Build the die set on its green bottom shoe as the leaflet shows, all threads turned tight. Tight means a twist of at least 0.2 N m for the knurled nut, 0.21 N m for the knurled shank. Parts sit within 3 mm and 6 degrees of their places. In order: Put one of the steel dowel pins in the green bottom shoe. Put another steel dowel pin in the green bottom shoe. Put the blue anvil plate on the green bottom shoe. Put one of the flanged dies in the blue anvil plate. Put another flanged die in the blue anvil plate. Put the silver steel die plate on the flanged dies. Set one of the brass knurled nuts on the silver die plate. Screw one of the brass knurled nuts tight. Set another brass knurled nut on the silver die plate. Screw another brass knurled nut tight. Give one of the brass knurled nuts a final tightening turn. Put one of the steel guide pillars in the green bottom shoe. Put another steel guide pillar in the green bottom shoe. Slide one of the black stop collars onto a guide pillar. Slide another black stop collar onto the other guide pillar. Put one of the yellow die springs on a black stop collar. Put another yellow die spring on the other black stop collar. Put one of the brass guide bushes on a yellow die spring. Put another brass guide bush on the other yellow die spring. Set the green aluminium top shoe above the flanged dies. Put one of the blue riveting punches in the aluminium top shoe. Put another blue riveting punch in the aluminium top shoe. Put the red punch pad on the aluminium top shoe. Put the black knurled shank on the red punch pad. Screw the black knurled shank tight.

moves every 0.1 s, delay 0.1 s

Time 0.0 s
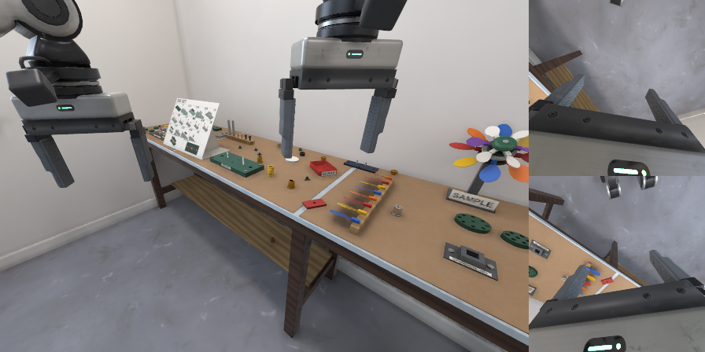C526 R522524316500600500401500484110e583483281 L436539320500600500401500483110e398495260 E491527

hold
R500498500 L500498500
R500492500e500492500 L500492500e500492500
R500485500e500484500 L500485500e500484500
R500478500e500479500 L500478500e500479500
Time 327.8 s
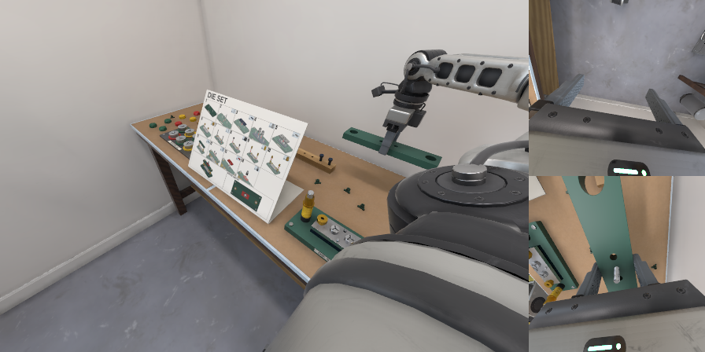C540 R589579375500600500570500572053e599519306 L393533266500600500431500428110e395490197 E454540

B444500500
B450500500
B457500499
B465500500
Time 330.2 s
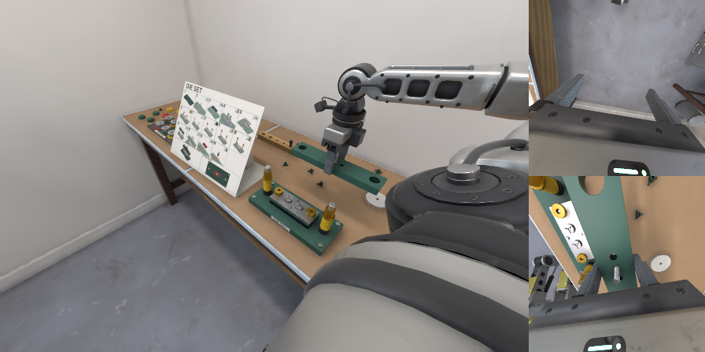C540 R544583356500600500570500571053e599520308 L394533266500600500431500428110e398490195 E454540

R455502482
R458502483
R466501486
R477500490
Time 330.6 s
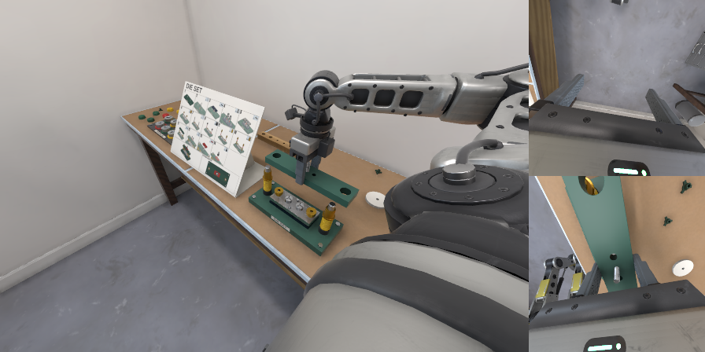C540 R524585348500600500570500571053e591527321 L394533266500600500431500428110e398490195 E454540

R489498495
hold
R499498500
hold
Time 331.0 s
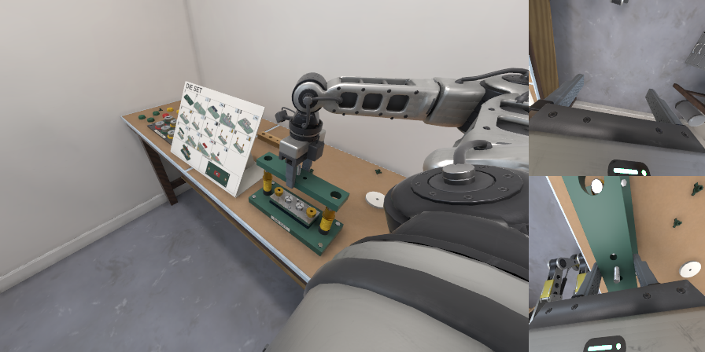C540 R521585347500600500570500572053e589529323 L394533266500600500431500428110e398490195 E454540

R500499500
R500504500
R500509499
R499510499
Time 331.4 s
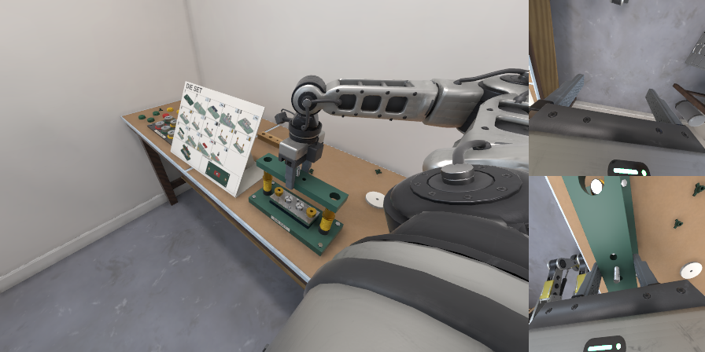C540 R521587347500600500570500572053e589529323 L394533266500600500431500428110e398490195 E454540

R499508500
R500506500
R500504499
R500503500
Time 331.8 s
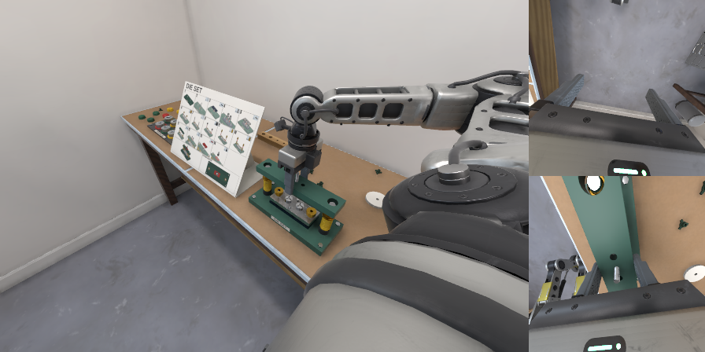C540 R520592347500600500570500572053e588529323 L394533266500600500431500428110e398490195 E454540

R501504500
R501505500
R501507499
R501510499
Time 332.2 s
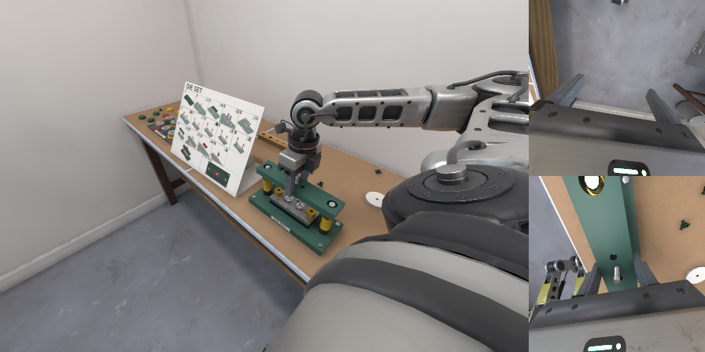C539 R521593347500600500570500572053e588529324 L394533266500600500431500428110e398490195 E454540

R501512499
R501513499
R501514499
hold
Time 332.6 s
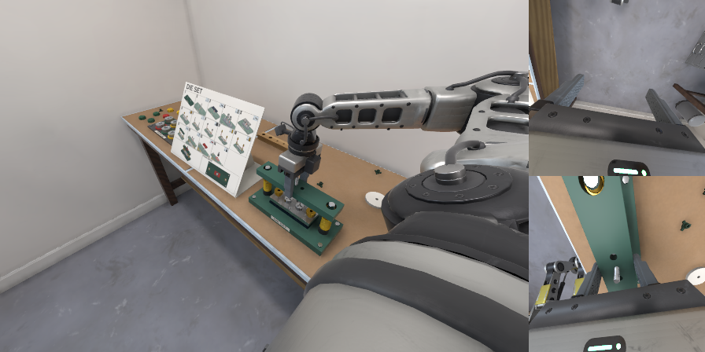C539 R521595348499600501570500572053e588529324 L394534266500600500431500428110e398490196 E454540

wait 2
R501505499
R500502499498501499510
R500501499498501499509
R500501499499500499500
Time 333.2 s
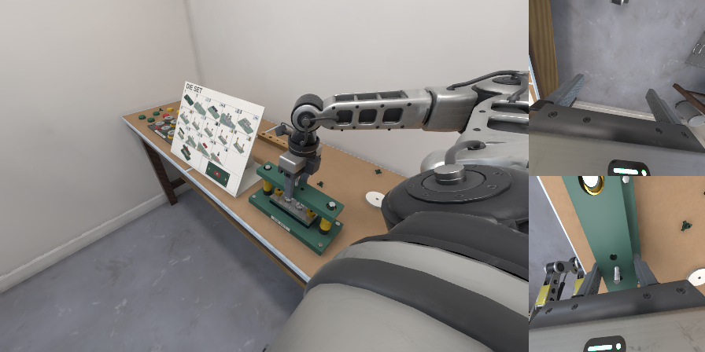C539 R521595347499600501570500571059e589529323 L393533266500600500431500428110e398490195 E454540

hold
R500499500
R500493500
R500486500
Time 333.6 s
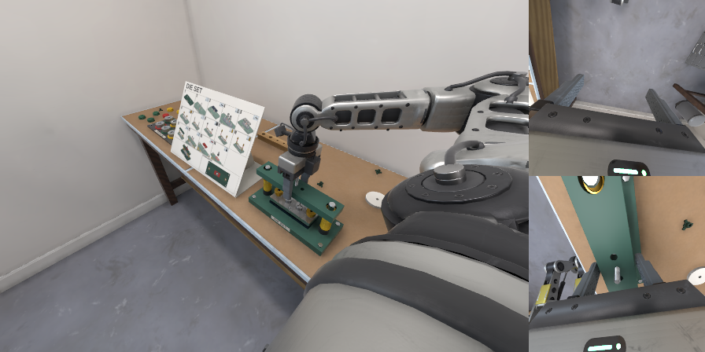C539 R521595347500600500570500571063e588529324 L394533266500600500431500428110e398490195 E454540

R501480500
R500479500
R500487500
R500496500
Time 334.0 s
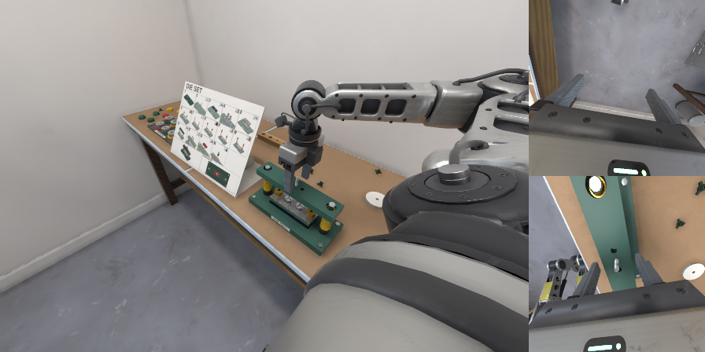C539 R521587347500600500570500571063e589529323 L394533266500600500431500428110e398490195 E454540

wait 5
R500501501
hold
hold
hold
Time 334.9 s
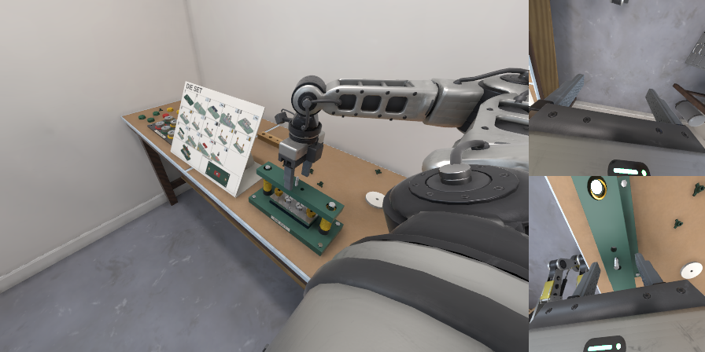C539 R521586347500600500570500571063e589529323 L394533266500600500431500428110e398490195 E454540

R486501513500500500460
R473502526500500500460
R467505532500500500460e465522528
R469506530500500500477e466517523
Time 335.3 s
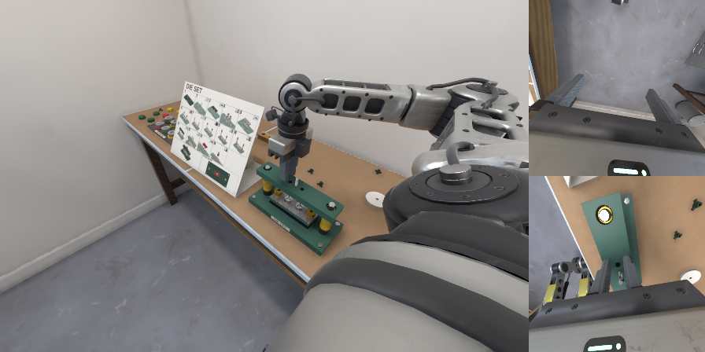C540 R513587354500600500570500571012e583533328 L394533266500600500431500428110e398490195 E454540

R481504518
R494503506
R500502501
R500503500
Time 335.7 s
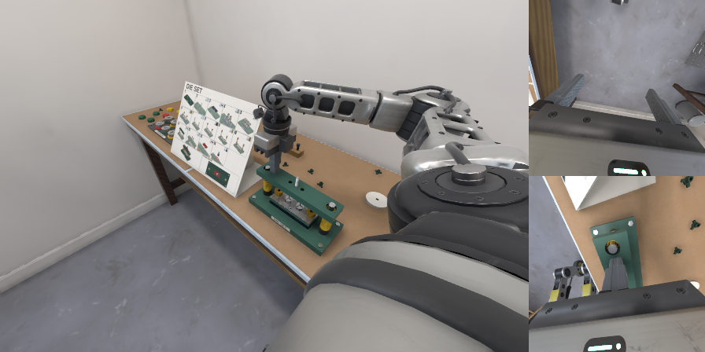C539 R506589361500600500570500571000e574538335 L394534266500600500431500428110e398490195 E454540

R500504500
R501506500
R501509500
R502513500
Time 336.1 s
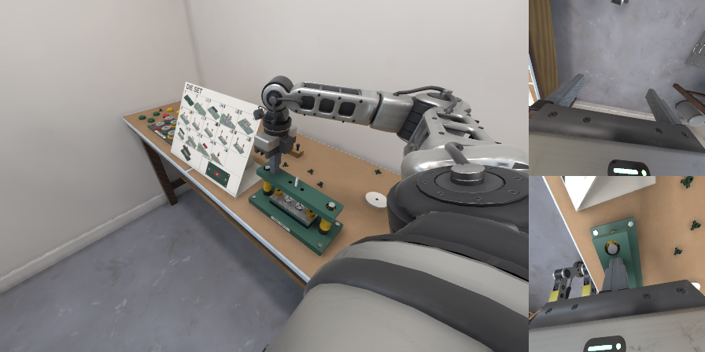C539 R506590361499600501570500571000e574538335 L393534266500600500431500428110e398490195 E454540

R502516500
R503518499
R503518499
R503517499
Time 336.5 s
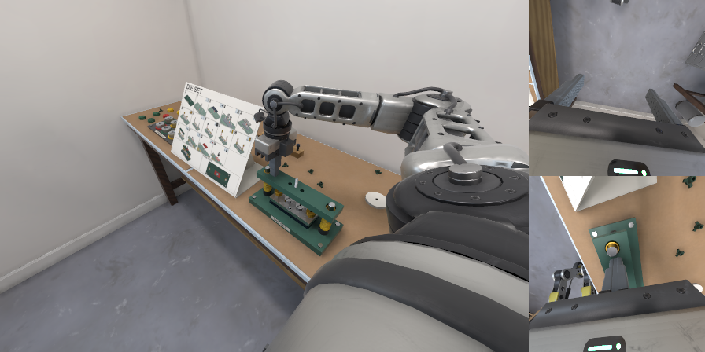C539 R507593361499600501570500571000e574539335 L394534266500600500431500428110e398490195 E454540

hold
hold
hold
R501507499
R500501499
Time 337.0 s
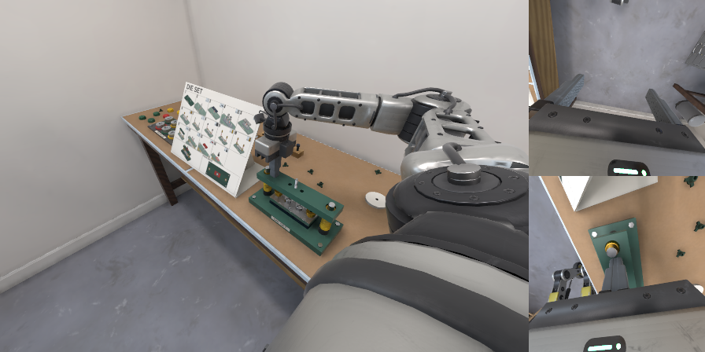C539 R507593361499600501570500571000e574539335 L394534266500600500431500428110e398490196 E454540

R500496499
R500492499
hold
hold
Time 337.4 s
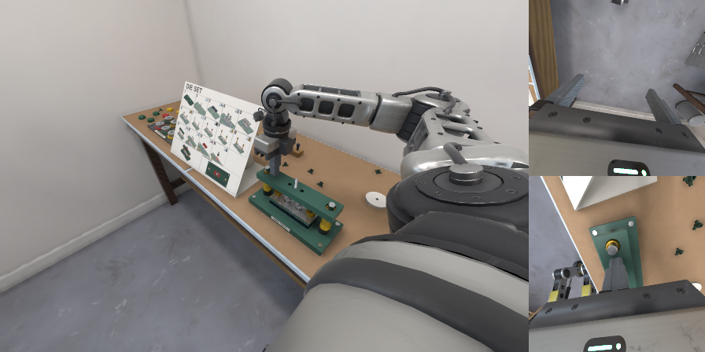C539 R506591361500600500570500571000e574539335 L394533266500600500431500428110e398490195 E454540

hold
R501490499
R504481496
R513479488
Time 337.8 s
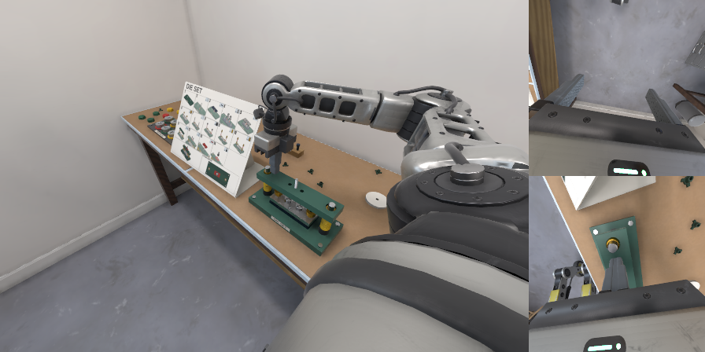C539 R507588360500600500570500571000e574538334 L394533266500600500431500428110e398490195 E454540

R522483478
R530487470
R535493465
R538500463
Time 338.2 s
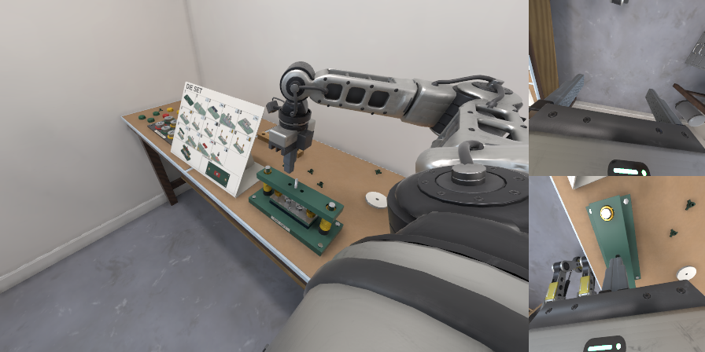C539 R517581350500600500570500571000e583533328 L394534266500600500431500428110e398490195 E454540

R537506464
R532511468e528480460
R525515475
R514519486
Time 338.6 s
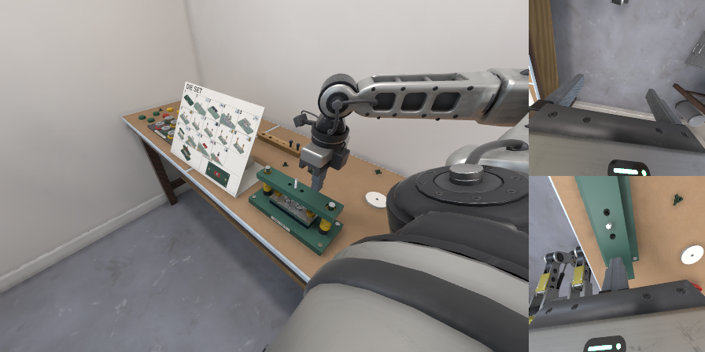C539 R532584336500600501570500571000e598522311 L393533266500600500431500428110e398490195 E454540

R506520494
R501513499
R500504500
hold
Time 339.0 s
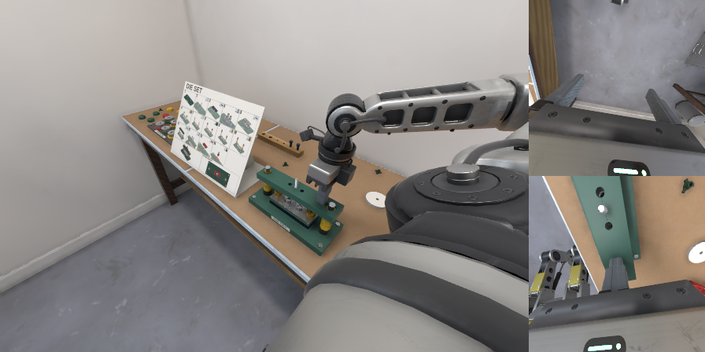C539 R534590333500600500570500571000e600519307 L394533266500600500431500428110e398490195 E454540

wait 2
R500501501
R500503500
R500504500
R500505500
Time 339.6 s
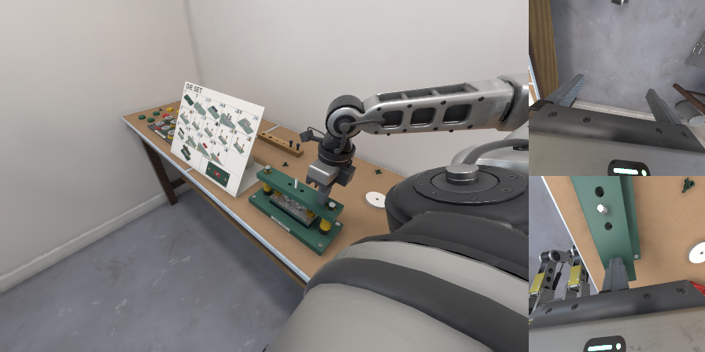C539 R534591333500600500570500571000e600520307 L394533266500600500431500428110e398490195 E454540

R501508500
R501510500
R501511500
R501512500
